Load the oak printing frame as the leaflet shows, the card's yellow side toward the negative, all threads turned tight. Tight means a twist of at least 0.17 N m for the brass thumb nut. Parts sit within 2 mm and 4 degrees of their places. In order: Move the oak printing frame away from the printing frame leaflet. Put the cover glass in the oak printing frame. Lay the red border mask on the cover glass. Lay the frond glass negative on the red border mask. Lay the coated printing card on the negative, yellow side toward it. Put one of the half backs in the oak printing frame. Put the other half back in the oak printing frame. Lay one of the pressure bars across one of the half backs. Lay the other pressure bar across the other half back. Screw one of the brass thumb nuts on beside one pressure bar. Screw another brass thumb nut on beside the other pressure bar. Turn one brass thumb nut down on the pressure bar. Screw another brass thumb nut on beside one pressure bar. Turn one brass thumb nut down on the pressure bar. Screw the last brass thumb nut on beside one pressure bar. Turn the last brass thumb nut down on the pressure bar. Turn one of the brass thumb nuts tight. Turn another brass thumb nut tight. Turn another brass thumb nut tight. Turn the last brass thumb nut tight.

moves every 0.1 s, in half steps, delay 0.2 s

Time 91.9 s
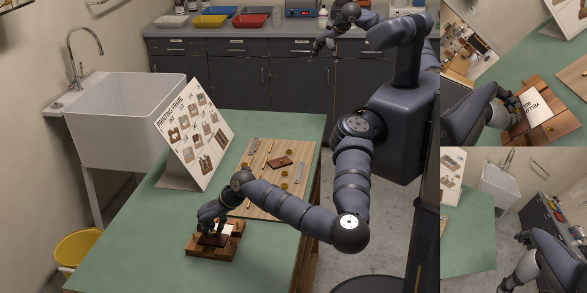C530 R592669707500600500434500576096t515488623i521606624m504606625r487607622l472604602e679659696 L478730524500600500596500472005t515464625i524444626m506444625r490457557l478458551e561687464

Lt500497499i500502499m500501499
Lt500501500i500499500m500499500r500500501
Lt500502500i500498500m500498500
Lt500503500i500497500m500497500
Lt500504500i500496500m500496500
Lt500510500i500490500m500490500r500502503l500501504
Lt500510500i500492500m500492500r500501503l500501503
Lt500508499r500503504l501502505
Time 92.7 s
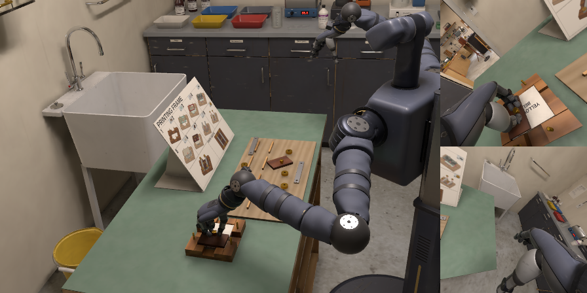C530 R592669707500600500434500576096t515488623i521606624m504606625r487607622l472604602e679659696 L478730524500600500596500472014t515468625i524439626m506439625r490457557l478459551e561687464

Lt500501500r500502504l501501504
L501496502t500498500l501501504
L503478505t500497500r500500502l500500502
L503462511500498500500r500500502l500500502
L513462535500492500500
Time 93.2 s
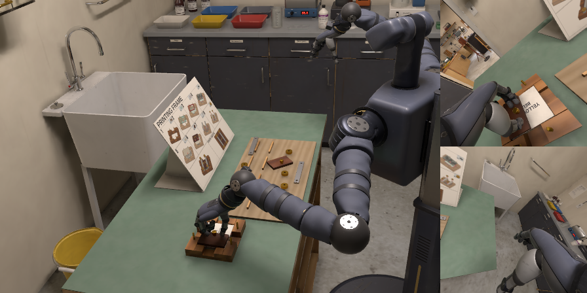C530 R592669707500600500434500576096t515488623i521606624m504606625r487607622l472604602e679659696 L478729525500600500596500472028t515475624i524432626m506433625r490461563l479461558e561687463

L523470567500488500500r500499502e456494510
L532484600500482500500e423486522
L542494624500478500500e392474538
L551500635500476500500e364456564
L557500637500476500500e345436592
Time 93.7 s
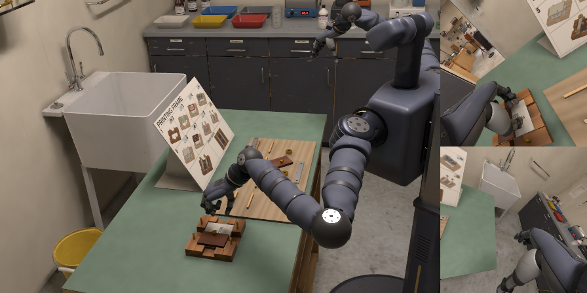C530 R592669707500600500434500576096t515488623i521606624m504606625r487607622l472604602e679659696 L484722542500600500599500483027t515474624i524432626m506432625r490460566l478461560e551684466

L560500627501476498500
L562500619501476498500
L565498616500476500500
L570500613500478500500
L578500615501478498500e437444702
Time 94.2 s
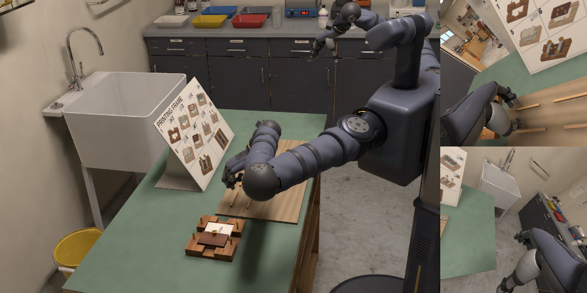C530 R592669707500600500434500576096t515488623i521606624m504606625r487607622l472604602e679659696 L500722576499600500600501505027t515474624i524432626m506432625r490460566l478461560e513667493

L585500617501476498500
L593500620502476499500e498458713
L599500615501476498500e533436707
L594500603500478500500e557430680
L581504587502482501500e562454640
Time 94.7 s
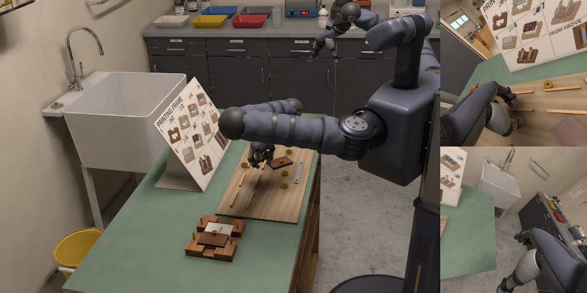C530 R592669707500600500435500576096t515488623i521606624m504606625r487607622l472604602e679659696 L523722607500600500596500527027t515474624i524432626m506432625r490460566l478461560e499653549

L560514560502486499500e548488595
L532526534501492498500e524514555
L511530513e508522525
L501522502
L500510500
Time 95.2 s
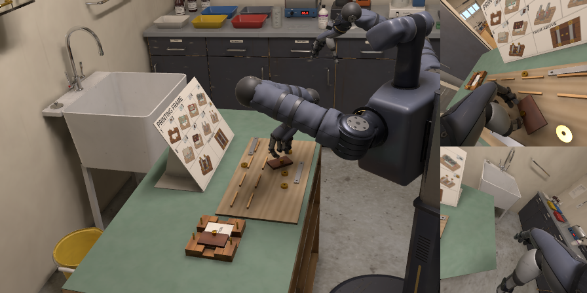C530 R592669707500600500434500576096t515488623i521606624m504606625r487607622l472604602e679659696 L539726624499600500592501540027t515474624i524432626m506432625r490460566l478461560e512645583

hold
hold
hold
hold
hold
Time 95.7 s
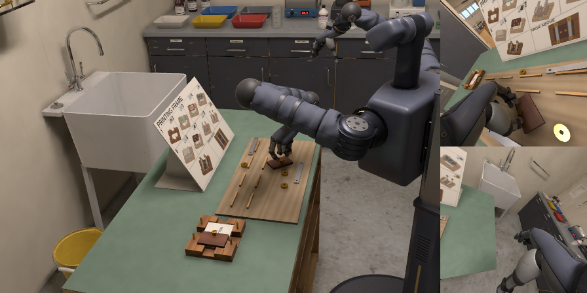C530 R592669707500600500434500576096t515488623i521606624m504606625r487607622l472604602e679659696 L539728624500600500592500540027t515474624i524432626m506432625r490460566l478461560e512647584

hold
L502512501
L502524501
L502524501
L500518500
hold
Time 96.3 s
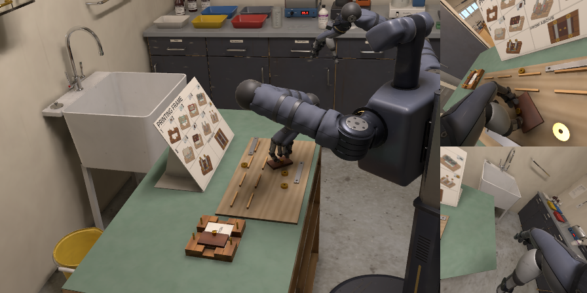C530 R592669707500600500434500576096t515488623i521606624m504606625r487607622l472604602e679659696 L539731624500600500592500540027t515474624i524432626m506432625r490460566l478461560e512649585

hold
L500500500
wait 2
L499500498t500495500i499506500m500505500
L499500496
L499498496t500496500i500506500m500505500
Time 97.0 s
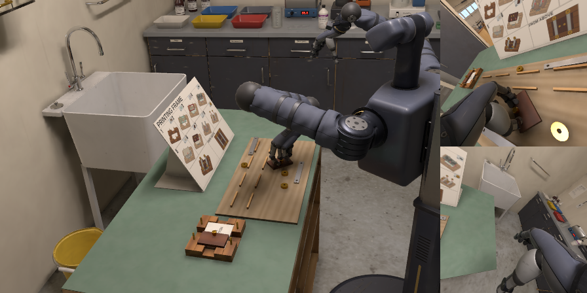C530 R592669707500600500434500576096t515488623i521606624m504606625r487607622l472604602e679659696 L539733624500600500592500540027t515474624i524432626m506432625r490460566l478461560e512650586

Lt500496500i500506500m500505500
Li500506500m500505500
Lt500496500i500506500m500505500
Lt500496500i500507499m500505500
Lt500501500i500501499m500505500
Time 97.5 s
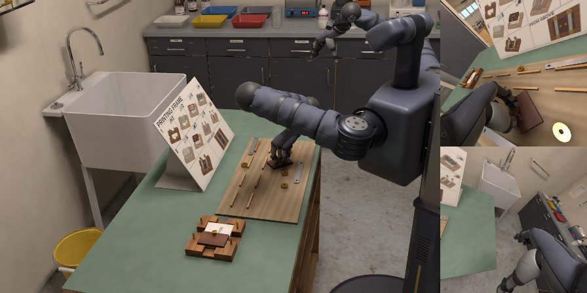C530 R592669707500600500434500576096t515488623i521606624m504606625r487607622l472604602e679659696 L539733624500600500592500540011t515468624i524442626m506441625r490460566l478461560e512650585

Lt500501500m500505500
Lt501495499i499504499m500500499
Lt501490498i499506499m500501499r500500498l501500498
Lt501489498r500500497
Lt501491498m500502499r500500497l501500497
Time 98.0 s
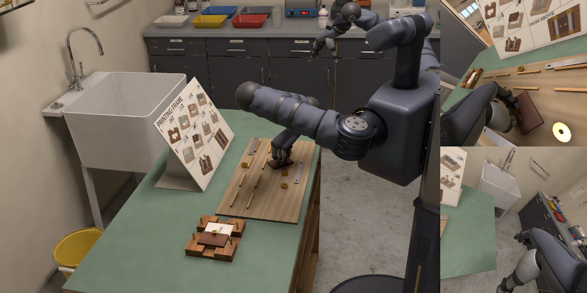C530 R592669707500600500434500576096t515488623i521606624m504606625r487607622l472604602e679659696 L539733624500600500592500540008t515468625i524444626m506446626r490460566l478461560e512650585

Li498506498m500503498r500500497
Lr500500497l500500498
L500498500r500500497l500500498
L500484500
L500466500r500499498l500499498
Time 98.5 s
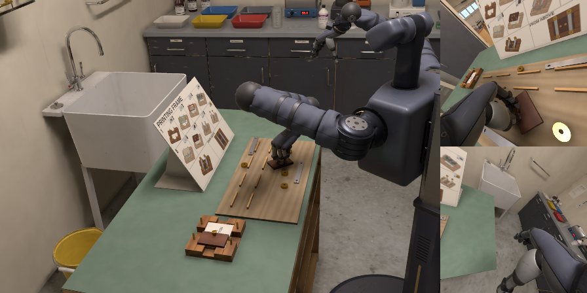C530 R592669707500600500434500576096t515488623i521606624m504606625r487607622l472604602e679659696 L539733624500600500592500540006t515466625i524445626m506446625r490460562l479461556e512650585

L499454498e500468485
L495450495e507450483
L484456483500504500500m500502499r500499499l500499498e504442470
L469464469500508500500e488456447
L443478443500514500500e467478412
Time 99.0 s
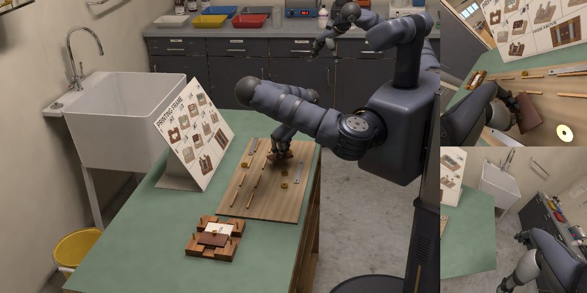C530 R592669707500600500434500576096t515488623i521606624m504606625r487607622l472604602e679659696 L539724623500600500592500540006t515466625i524445626m506446625r490459559l479460554e512643582

L421492420500520500500e452500374
L409500404500522500500r499499499e453518343
L408500397500522500500t501490497i499507498m499503499
L414498393499524502500r500499498
L418498392499524502500t502489496i498508497
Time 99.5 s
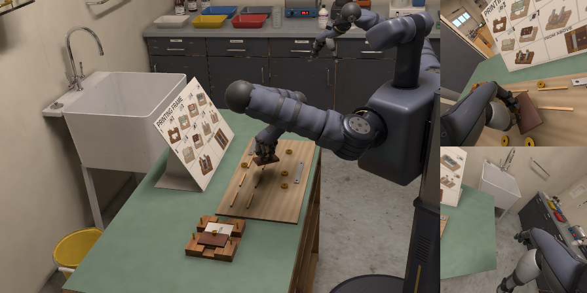C530 R592669707500600500434500576096t515488623i521606624m504606625r487607622l472604602e679659696 L522719607500600500597500526006t515466625i524445626m507446625r490458558l478459552e504639554

L431500400499522502500l500499499e531574307
L441500409499520502500t502490497e551594334
L448500413499518502500
L450502411498518499500
L452500405498520499500e607614387
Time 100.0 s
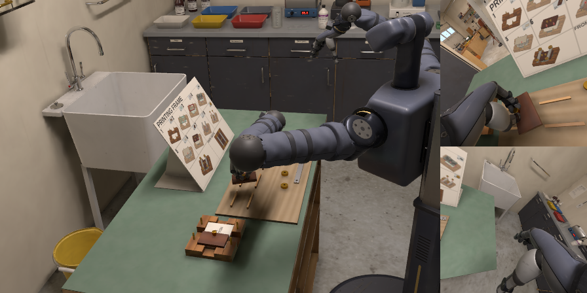C530 R592669707500600500434500575096t515488623i521606624m504606625r487607622l472604602e679659696 L501719580500600501600500505004t514465624i524445626m506446625r490457556l478458551e508657503

L451500393499522502500e627600403
L449500378499522504500e639590419
L453498379499522502500e628574443
L460500385498522501500e606550463
L471504411499518502500e574530479
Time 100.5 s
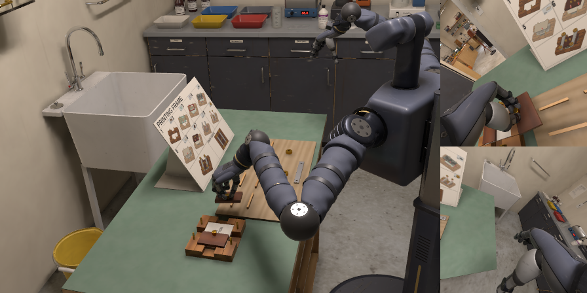C530 R592669707500600500434500576096t515488623i521606624m504606625r487607622l472604602e679659696 L487719552500600501599500485005t514465624i524445626m506446625r490457556l478458551e538687473

L481508441500512500500e547516486
L488508468e522508496
L495508488499502502500t502491497
L499506498499502502500t502493498i498507497m501501499
Ll501501501
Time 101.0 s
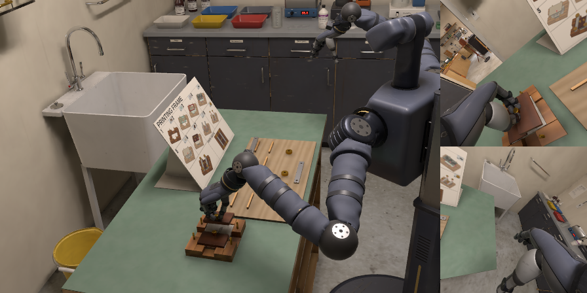C530 R592669707500600500434500576096t515488623i521606624m504606625r487607622l472604602e679659696 L480720531500600500596500472005t514465624i524445626m506446625r490457556l478458551e556695467

Lm500501500r500500501
hold
hold
L500518500500494500500
L500536500500490500500
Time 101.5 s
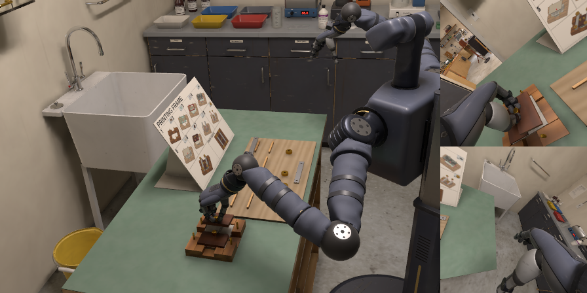C530 R592669707500600500434500576096t515488623i521606624m504606625r487607622l472604602e679659696 L480721531499600500596501471005t514465624i524445626m506446625r490457557l479459552e557696467

L502536501500492500500
L502528501
L500522500e503508503
L500516500
L501514498t502491497
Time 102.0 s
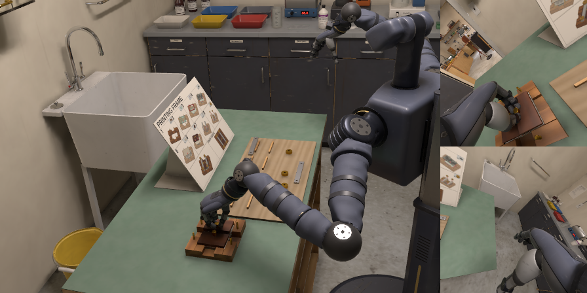C530 R592669707500600500434500576096t515488623i521606624m504606625r487607622l472604602e679659696 L480728531499600500597501476005t514465624i524445626m506446625r490457557l479459552e558696467

Lt503490497i499507498
Lt503489497i498508498r499500499
L501514498l500499499
hold
Li498508497
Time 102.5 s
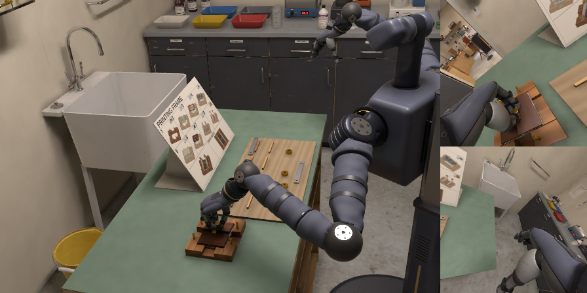C530 R593669707500600500434500576096t515488623i521606624m504606625r487607622l472604602e679659696 L480728531498600500597502476004t514466624i524445626m506447624r490457557l479459552e558697467

hold
hold
L501506498
L501498498
L500494500
L500492500
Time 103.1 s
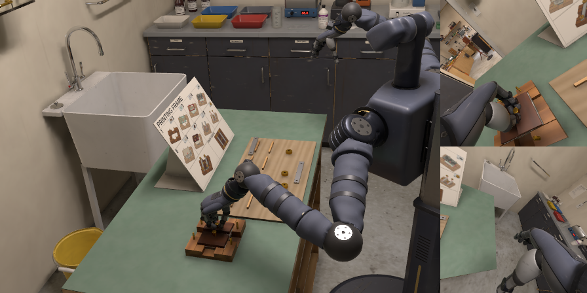C530 R593669707500600500434500576096t515488623i521606624m504606625r487607622l472604602e679659696 L480728531499600500597501476004t514465624i524445626m506447624r489457556l478458551e558696467

Lt502492498i498507497m501500500
Ll500501501
Lr500500501
Lm500501500
hold
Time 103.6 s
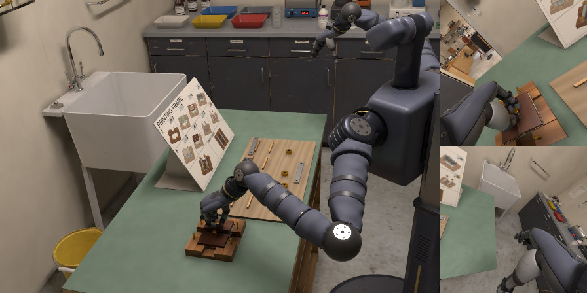C530 R592669707500600500434500576096t515488623i521606624m504606625r487607622l472604602e679659696 L480727531499600500597501476005t515465624i524445626m506446625r489457556l478458551e557696467

hold
L502496501507500498500
L502494499515502498500
L501496498517502499500
L501500498513500499500
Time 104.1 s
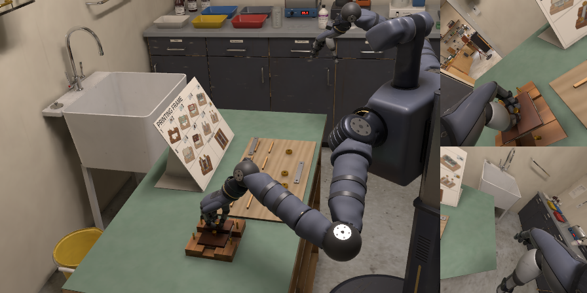C530 R592669707500600500434500576096t515488623i521606624m504606625r487607622l472604602e679659696 L480727531500600502597501476005t515465624i524445626m506446625r490457557l478459552e558696467

L501504498506500500500
L500506500e505510504
L502506501
hold
L500500500
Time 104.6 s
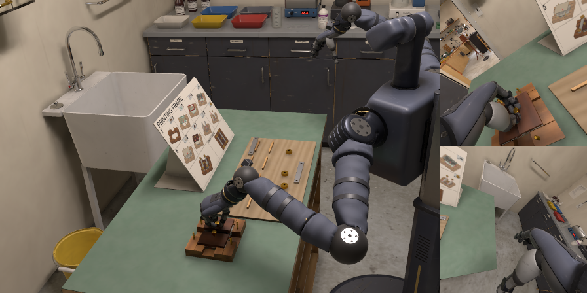C530 R592669707500600500434500576096t515488623i521606624m504606625r487607622l472604602e679659696 L480727531501599511597502476005t515465624i524445626m506446625r490457557l478459552e561699467

hold
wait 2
L501502498
L501506496
L501508498
L500508500
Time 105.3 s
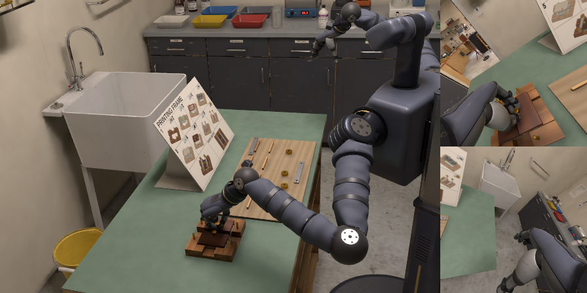C530 R592669707500600500434500576096t515488623i521606624m504606625r487607622l472604602e679659696 L480728531501599511597502476005t515465624i524445626m506446625r490457557l478459552e562699467

hold
L500502500
hold
hold
hold
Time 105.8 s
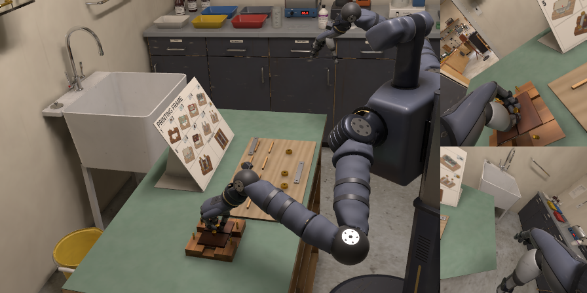C530 R592669707500600500434500576096t515488623i521606624m504606625r487607622l472604602e679659696 L480729531501599511597502476005t515465624i524445626m506446625r490457557l478459552e562700467

L501500498
hold
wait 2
Lt501496499i499504499
Lt500501500i500501500m500501500
L500500500t500502500i500499500m500498500
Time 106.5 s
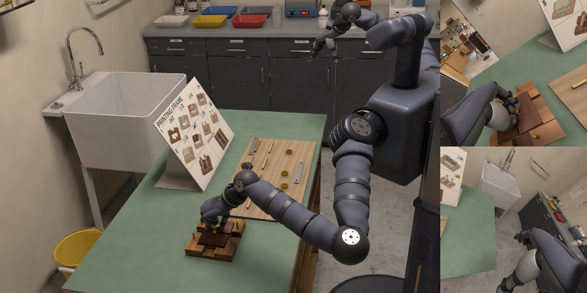C530 R592669707500600500434500576096t515488623i521606624m504606625r487607622l472604602e679659696 L480730531501599511597502476005t515465624i524444626m506446625r490457557l478459552e563700467

Lt500503500i500497500m500497500
Lt500504500i500496499m500495500
Lt500507500i500490499m500490500r500500502l500500502
Lt500504500i499492499r500502504l501502503
Lt500501500i499496500m500495500r500500504l501501503
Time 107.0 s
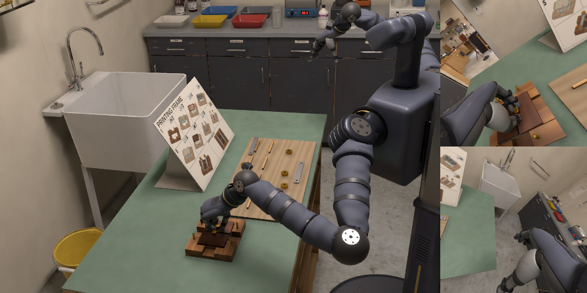C530 R592669707500600500434500576096t515488623i521606624m504606625r487607622l472604602e679659696 L480730531501599511597502476012t515469624i525441626m506443625r490457557l478459552e562700467

Lr500501506
Lr500501505l500500502
L500490500
L500476500l500500502
L500464500
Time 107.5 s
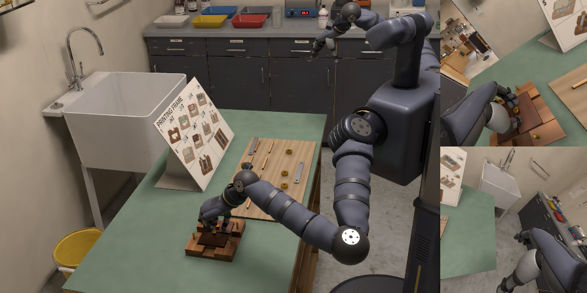C530 R592669707500600500434500576096t515488623i521606624m504606625r487607622l472604602e679659696 L480730531501599511597502476023t515472624i524434626m506435625r490459564l478460556e562700467

L500460500l501500502e487496501
L502470501
L500486500
Ll500501501
hold
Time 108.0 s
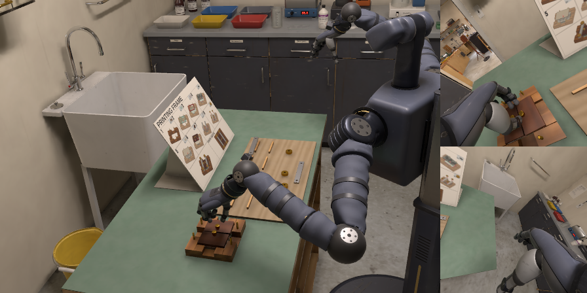C530 R592669707500600500434500576096t515488623i521606624m504606625r487607622l472604602e679659696 L480721531500599511597502476022t515472624i524434626m506435625r490460566l478460559e560698467

hold
Lt500501500i500498500m500501500
Lt500509502i499488502m499508494l501500500
Lt500524502i497474502m499519477
Lt500533499i494470499m499520461
Lt501530497i495474496m502510465
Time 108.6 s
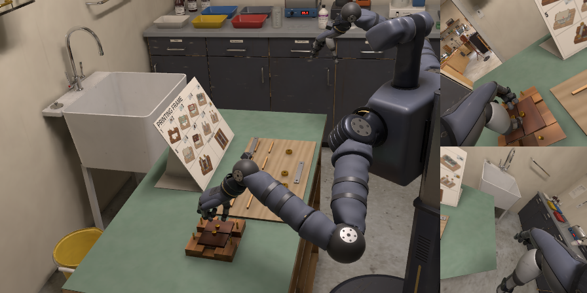C530 R592669707500600500434500576096t515488623i521606624m504606625r487607622l472604602e679659696 L480721531501599511597502476029t515478626i523426627m505441621r490460566l479461560e560698467

Li495486496m501501477
Lm500500489
Lt500502499m500501494
Li499499500
hold
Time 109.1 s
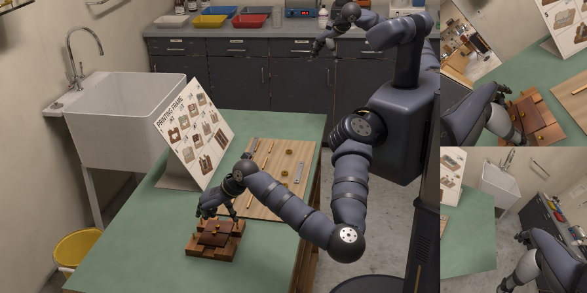C530 R592669707500600500434500576096t515488623i521606624m504606625r487607622l472604602e679659696 L480721531501599511597502476071t516512623i516395624m506456576r490460566l479461559e560698467

hold
L515500514500516500500t500489502i500510502
L530500533499536502500t500484501i500512502
L547500555499558502500t500484497i500512501e502498499
L560500569498574501500t500488490i500511492e492498500
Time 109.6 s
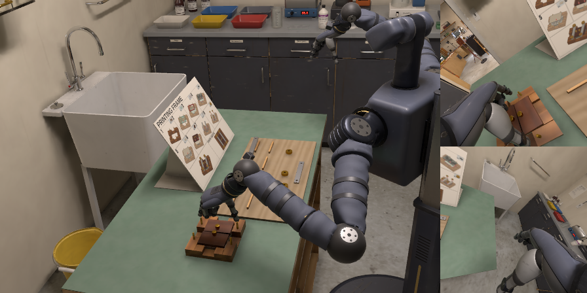C530 R592669707500600500434500576096t515488623i521606624m504606625r487607622l472604602e679659696 L482721533501599511595502468062t515506624i515401625m506457575r490460566l479461559e560698467

L565500579499584504500t500488483i499511488e479494502
L569502582499588504500t501490486i501511483e465490507
L570500582499588502500t501487492i501510489e449486511
L570500582499588502500i502510495e433478518
L570500582499588502500t500498499i501503498m500500499e421470523
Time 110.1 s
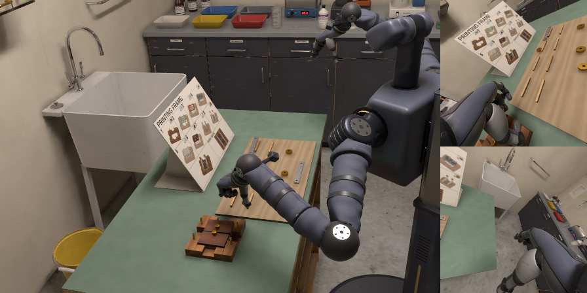C530 R592669707500600500434500576096t515488623i521606624m504606625r487607622l472604602e679659696 L499721552505600506549503413029t516484607i516422610m506457575r490460566l479461559e556696467

L570500582501588502500t500493498i501507497m500500497r500500498l500499498e410460533
L571500580501588502500t499500500i500503500m500499500r501500500l500499500e398444544
L571500580499588502500t500500501r500500501l500500501e386414557
L571500580499588502500t500499500i500502500m500500501r500500501l500500501e379392582
L572502583502588501500t501490497i501509497m500500497r500500497l500500498e384394611
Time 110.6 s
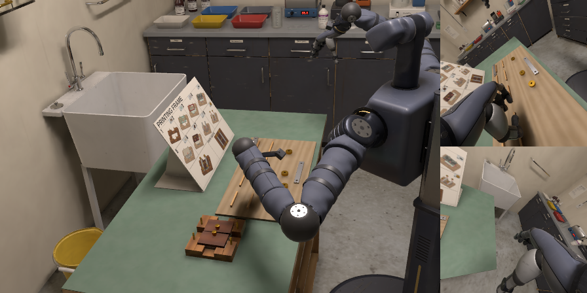C530 R592669707500600500435500576096t515488623i521606624m504606625r487607622l472604602e679659696 L518721573505600501470503405017t516475606i517431607m506456573r490460565l479460559e534686475

L572502583502588501500t501500500i500499501m500500501r500501500l501500500e393410638
L570502582502588501500m500500501r500500501
L574502583504588499500l500500501
L572500583504588501500
L570500578504584501500e474468682
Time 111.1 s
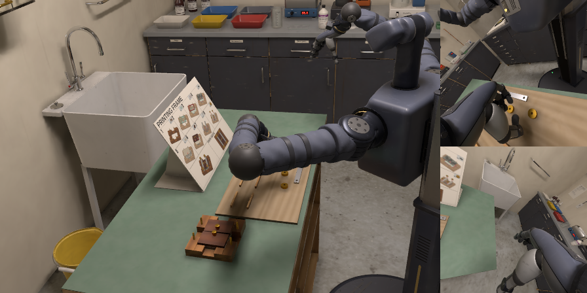C530 R592669707500600500434500576096t515488623i521606624m504606625r487607622l472604602e679659696 L537722595503600498409502458016t517474606i517431608m506456574r490460566l479461559e505661508

L565506572504578501500
L548524553502558501500
L529540531502534501500
L511544511502514501500
L502538501
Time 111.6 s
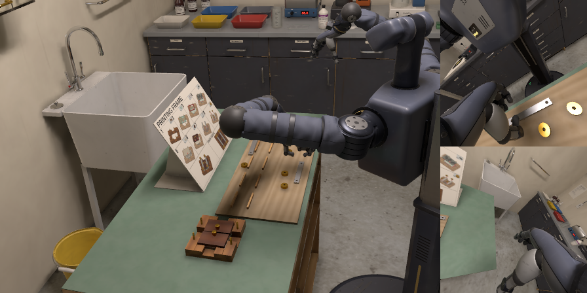C530 R593669708500600500435500576096t515488623i521606624m504606625r487607622l472604602e679659696 L554726613501600499403501524017t518475606i517430608m506456574r490460566l478461559e499655553

L499526498e502508509
L500514500500500500500
hold
hold
hold
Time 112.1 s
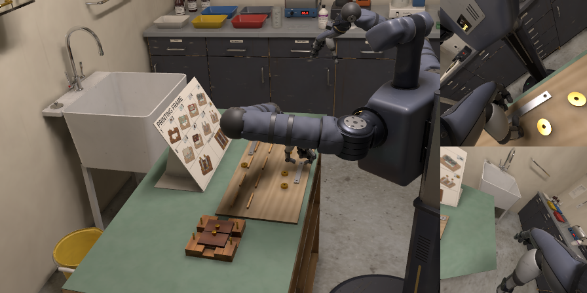C530 R592669707500600500434500576096t515488623i521606624m504606625r487607622l472604602e679659696 L554733614501600499404501528017t518475606i517430608m506456574r490460566l478461559e500658558

hold
hold
L500500500
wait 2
L500516500
L502530501
